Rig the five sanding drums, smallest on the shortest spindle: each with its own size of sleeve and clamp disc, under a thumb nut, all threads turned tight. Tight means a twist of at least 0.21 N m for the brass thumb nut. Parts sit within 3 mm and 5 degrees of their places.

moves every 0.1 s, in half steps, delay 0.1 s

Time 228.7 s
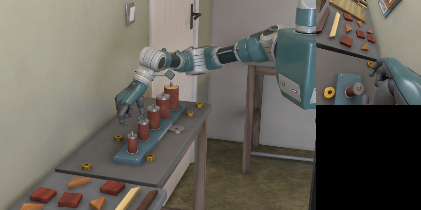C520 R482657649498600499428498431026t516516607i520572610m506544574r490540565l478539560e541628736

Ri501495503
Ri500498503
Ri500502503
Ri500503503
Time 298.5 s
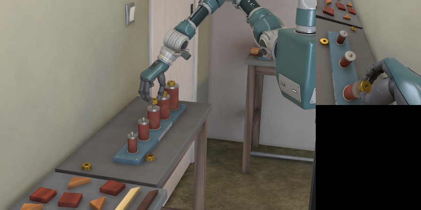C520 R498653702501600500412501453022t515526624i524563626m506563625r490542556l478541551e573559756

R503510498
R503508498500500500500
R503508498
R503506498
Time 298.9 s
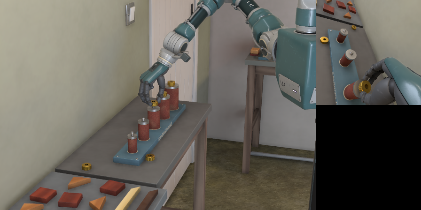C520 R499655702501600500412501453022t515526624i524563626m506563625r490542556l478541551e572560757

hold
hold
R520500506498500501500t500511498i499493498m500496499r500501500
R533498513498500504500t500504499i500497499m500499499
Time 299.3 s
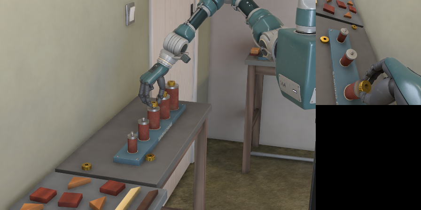C520 R499656702501600500412501453022t515526624i524563626m506563625r490542556l478541551e573561757

R526500524t500498500i500499499m500499499r500499500e525486503
R512502535t500494501i499496499m500496499r500499500
R509502541t500493501i498494499m500494498
R518504538t500495500i497490498m500497498
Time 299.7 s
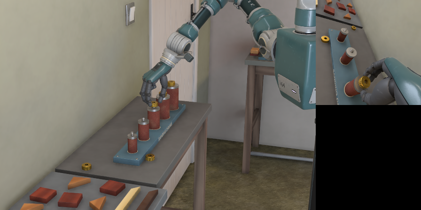C520 R500655706499600498412498453032t515526624i527579627m506567626r490541556l478541551e577557757

R537504527t500494500i497490498m500505500r500500501l500500501
R550504509t500492500i498493497m500510500r500499502l501498503
R548500483t500495501i500499498r500499506l500498505
R534500468t501498500i501503499r500499504l500499503
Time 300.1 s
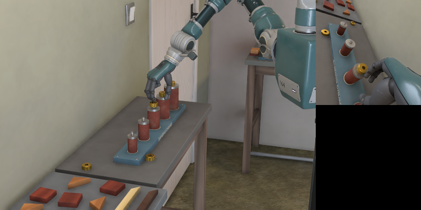C520 R507656712499600499412499453039t514518624i523572625m506572625r490541558l478540553e583554757

R522502459i501503500r500500503l500500502
R515502458i501502501r500500502l501501503
R504502453
R490504452m502507502r500500502
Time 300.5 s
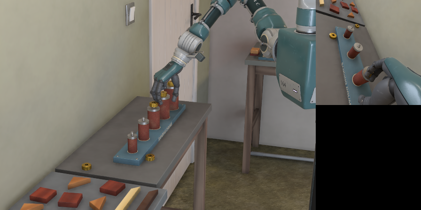C520 R511655704499600499411499454040t515518624i524576625m505570623r490540562l478540557e584562762

R471504464m502509503r500500502l500500502
R457504484m502510503r500500502
R463504513m501507502r500500502
R478502534m500502501l500499501
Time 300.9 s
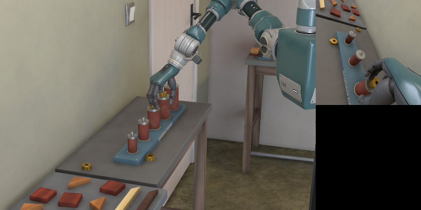C520 R504656699500600499412500453045t515518624i524576626m508579626r490540565l478540559e577567762

R486496543m499498499r500500501e505466485
R487496541m498494499e503468486
R496498540m498493498e508476490
R513500537i497492499m499497499e519482496
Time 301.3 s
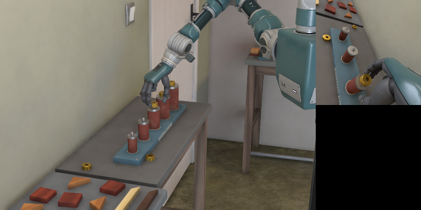C520 R501656706500600499412499453047t515518624i526582626m506577626r490540566l478539560e578561760

R533500524i497490499m500499500
R546500507i498488499
R546500484i500488499
R540502466
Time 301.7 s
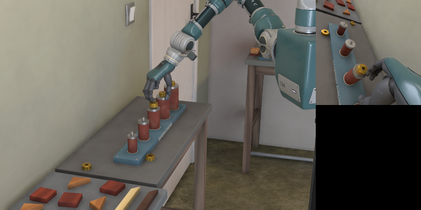C520 R507656712499600499411499454042t515518624i522574625m506576625r490540566l478539560e584557759

R526502458i501500500
R516502457i501504500
R503502451m501504500
R491504450i501503500m502507501
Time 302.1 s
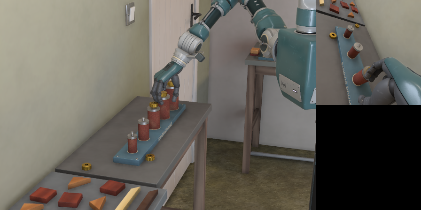C520 R511656704499600499411499454039t515518624i523573625m505570624r490540566l478539560e584563763

R471504464m502509502
R457504484m501510502
R465502512m500505501
R480500533
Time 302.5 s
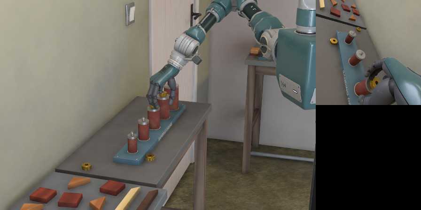C520 R505656698500600499412499453044t515518624i524575625m507578625r490540566l478539560e578570763

R486498543m499498500
R488498542m499495499
R496500540i498497500m499493499
R513500537i498492500
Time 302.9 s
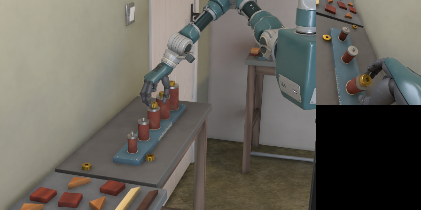C520 R501656706499600499412499453048t515518624i526583625m506578625r490540566l478539560e580565762

R533500524i498490500m500499500
R546500507i499488500
R548500483i500487499
R539500465i501492499
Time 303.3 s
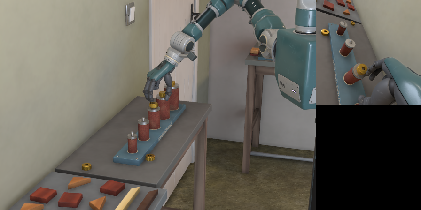C520 R508656711499600499411499454042t515518624i523573625m506576625r490540566l478539560e585561762

R526502458i501499500
R515504458i501504500
R504504453i501505500
R491504450i500504500m501507502
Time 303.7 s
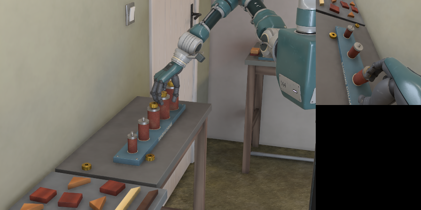C520 R511656704499600499411499454039t515518624i524573625m505570623r490540566l478539560e585566764

R471504464m501509502
R456504482m501510503
R451502504m501507501
R455500518m500503501
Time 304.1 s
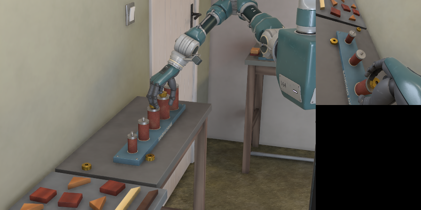C520 R505657698500600499412499453044t515518624i523576625m507578626r490540566l478539560e578576765

R474498516m499498499
Rm499496499
hold
hold
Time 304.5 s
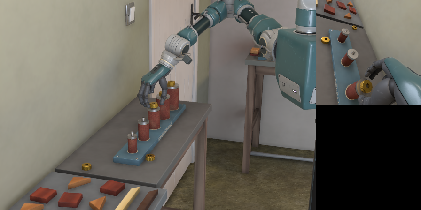C520 R500657701500600499411499454044t515518624i523576625m506577625r490540566l478539560e577576765

R515500505e511482498
R525500515
R514498527
R497498534
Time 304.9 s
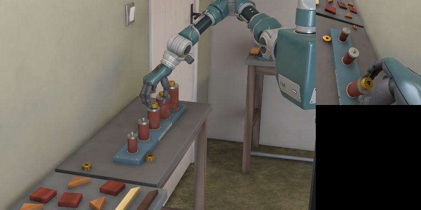C520 R502656703499600499412499453047t515518624i524578625m506580626r490540566l478539560e580572765

R499500538i499496500m500495499
R513500537i499492500
R533502524i499489499m500499500
R546502507i499487499
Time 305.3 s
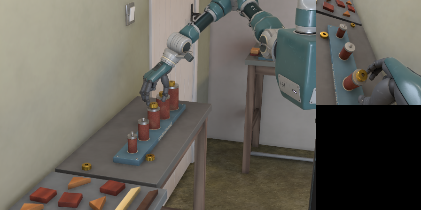C520 R502656710499600499412499453047t515518624i524584626m506575625r490540566l478539560e584566764

R546502484i500486499
R539500465
R525500459i501498500
R515502458i501504500
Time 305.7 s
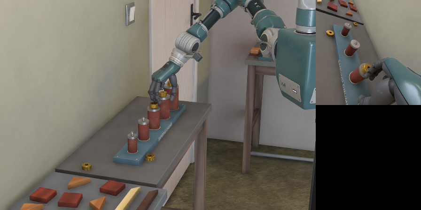C520 R510656708499600499412499453040t515518624i523570625m506574625r490540566l478539560e587565764

R503504454i501505500m501503501
R490504452i500505500m501506502
R471504464m501509502
R457504484m501510502
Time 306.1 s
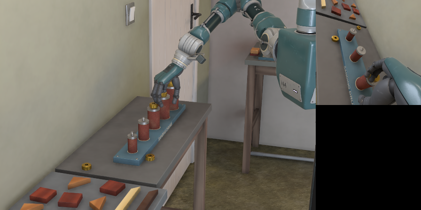C520 R510656699499600499412499453040t515518624i524575625m506571624r490540566l478539560e582575767

R463502513m501507501
R478500534
R485496542m500499500
R487498541m499495500
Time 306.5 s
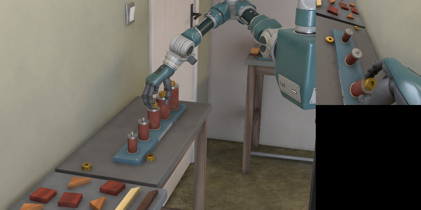C520 R503657702500600499412499453047t515518624i524577625m508583626r490540566l478539560e581576766

R496500540i499496500m499494499
R513500537500502500500i499492500m499496499
R533500524i499489500
R546500507i499487500m500499500
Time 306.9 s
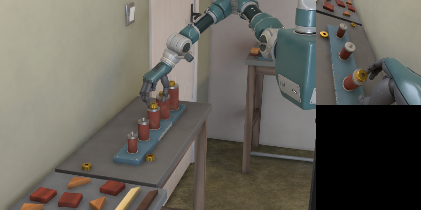C520 R503657711499600499411499454047t515518624i523583626m506576625r490540566l478539560e585569765

R548500483i500487499
R539500465i501491499
R525502459i501500500
R513502459i501504500
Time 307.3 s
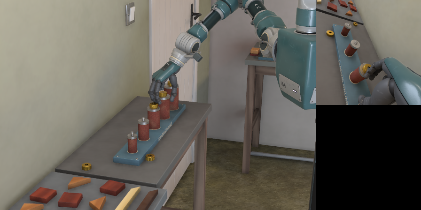C520 R510657708499600499411499454040t515518624i523570625m506575625r490540566l478539560e587567765

R504502453i501506500
R491502450i500504500m501506502
R470504462m501509502
R456504485m501509502
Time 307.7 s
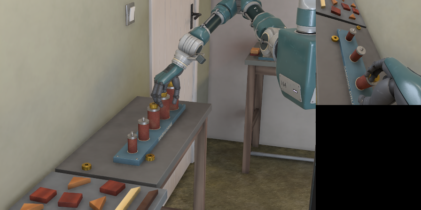C520 R510656699499600499411499454041t515518624i524575625m506572625r490540566l478539560e582578768

R458502523m500506501
R468500552
R485496556m499498500
R498498543m499496499
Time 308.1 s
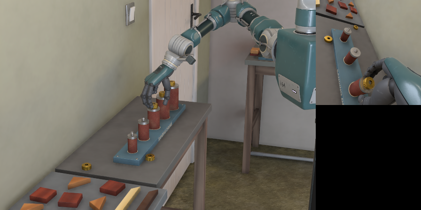C520 R501657705500600498412499453047t515518624i525580626m507580626r490540566l478539560e582578767

R512500532i499493500
R525500522i499490499
R535500512i499489499m500499500
R535500504i500488499e515464491
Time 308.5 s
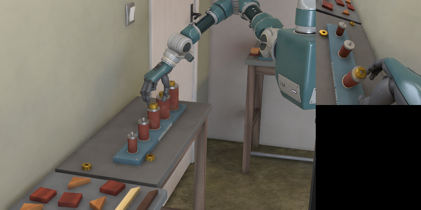C520 R503657712499600499411499454046t515518624i523580625m506577625r490540566l478539560e586570766

R511500507
R478500511i501500500
R455502492i500504501
R454500467i500505501
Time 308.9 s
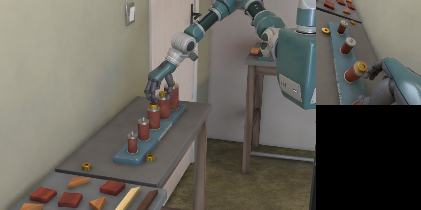C520 R503657714500600499411499454041t515518624i524572625m506576625r490540566l478539560e584572766

R485498455
R518498464
R526496489
R515498514
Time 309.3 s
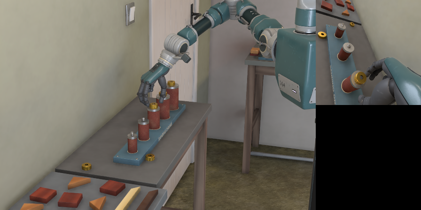C520 R500657707500600499411499454045t515518624i523579626m506576625r490540566l478539560e582576767

R508500528i501494499
R502500527i500491499
R490500506i500490499e493508500
R478500478
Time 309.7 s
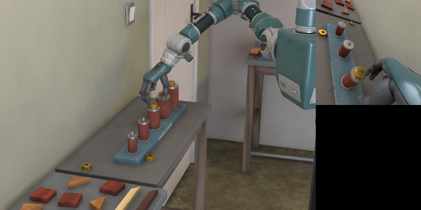C520 R501657712500600499411499454043t515518624i524575625m506576625r490540566l478539560e583574766

R489500451i500501500
R508500437
R513498452
R508498479
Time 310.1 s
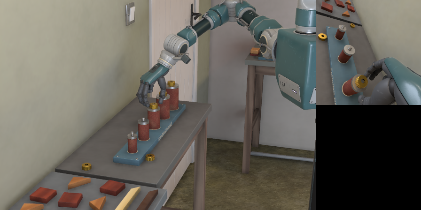C520 R500657702500600499411499454043t515518624i524575625m506576625r490540566l478539560e579584768

hold
hold
R497500499t500502500i500498500m500497500
R496500500t500505500i500496500m500495500
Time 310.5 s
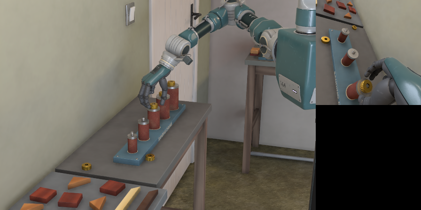C520 R500657701500600499411499454042t515518624i524575625m506576625r490540566l478539560e579585768

Rm500495500
Rt500504500i500496500m500495500
R502498499t500504500i500496500m500495500
Ri500496500m500495500
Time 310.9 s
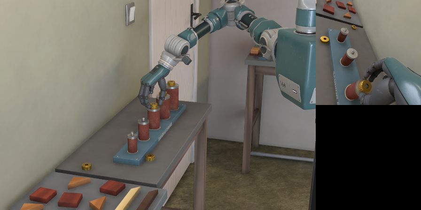C520 R499657702500600499411499454031t516523624i524570625m506569625r490540566l478539560e579585768

Rt499504500i500496500m500495500
Rt499504500i500496500m500495500
R501500497500508500500t500504500i500496500m501500500
R501500497500520500500t500499500i500496500
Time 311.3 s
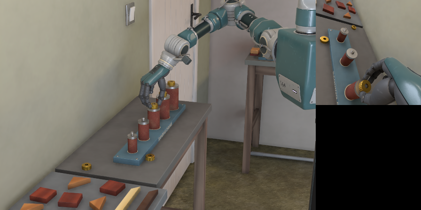C520 R499657702500600499410499456025t515525625i524565625m506566626r490540566l478539560e579585768

R503500498502536499500t500506499i499498500m500496499l501500499e498518504
R503500498502546499500t502519495i499494498m499489496r500500498l501500498e491518501
R502500499501552502500t503526492i498490497m499486495r500500497l501500497
R502500499501554502500t503524492i498489496
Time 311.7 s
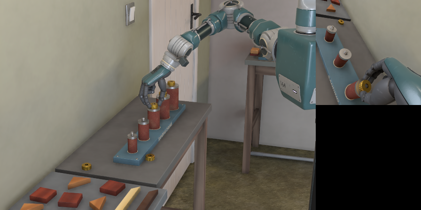C520 R499657702499600499401499489021t515528624i524564625m506565625r490540564l479539558e576588768

R500498500500554500500t503524492i498489496r500500497l501500497
R500498500502554499500t503525491i498487496m499486494r500500497
R501498502500556500500t503527490m499486494l501501497
R501498502500554500500t503530488i498486495m499485493r500500497
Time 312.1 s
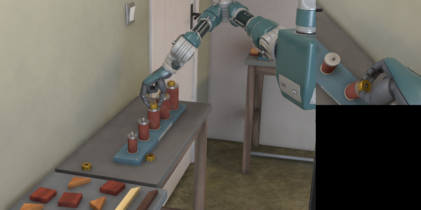C520 R499657702499600499404500527021t515528624i524564625m506564625r490540561l479539555e567578761

R501498502500540500500t504533486i497484494m500483492l500500498
R501498502500526500500r500501497l500500498
R501498502m499483493
Ri497485495l500501498
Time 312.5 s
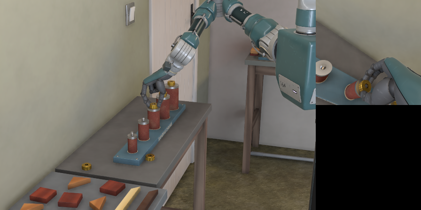C520 R499657702499600499409500541021t514528624i524563625m507564625r491541558l479540553e562573757

hold
Rr499501499l500501499
R501498502502504499500
R501498502502518499500
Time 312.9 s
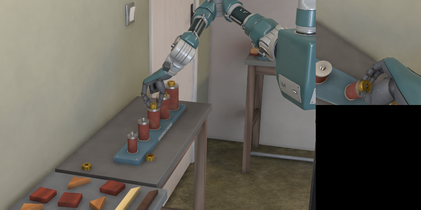C520 R499657702499600499409500542020t514528624i524564625m505564625r490541557l479541551e561573756

R501498502500532500500r500501499l500501500
R501498502500540500500
R503498501500544500500
R504498502500544500500
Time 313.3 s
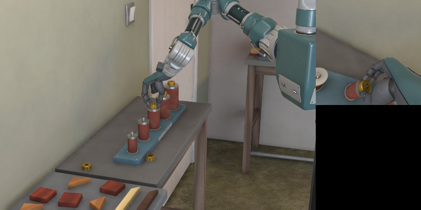C520 R499657702499600499422500563020t513528624i524563625m505564626r490542556l478542551e555569750

R504498502499540498500
R504498502501526497500
Rt509533487r500501500
R504498502500504500500
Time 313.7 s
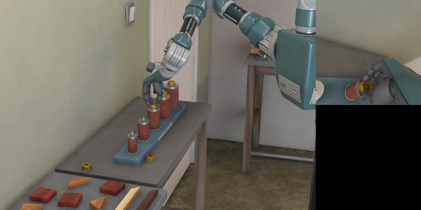C520 R498657702499600499435500576020t511528624i524562625m505564626r490543556l478542551e551567745

hold
Rt511534486m500483492
R504498502499504498500
R504498502499516498500
